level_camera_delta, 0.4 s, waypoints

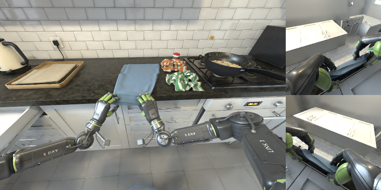R -19 384 400, -45 25 85, -12 -97 22, 30, tips 15 22 124, 21 64 126, 4 70 125, -12 70 122, -27 91 109. L -139 382 395, 45 25 86, -12 97 -23, 37, tips 15 -17 124, 21 -65 126, 4 -72 125, -13 -74 122, -28 -90 109. Base. Head 0 40. Camera 1282, 0 64 76, 100 0 0

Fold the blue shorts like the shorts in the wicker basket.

R499494502500500500485t500507500i500490500m500492500r500492500l500500500 L501493502500500500492t500500500i500511500m500508500r500508500l500500500
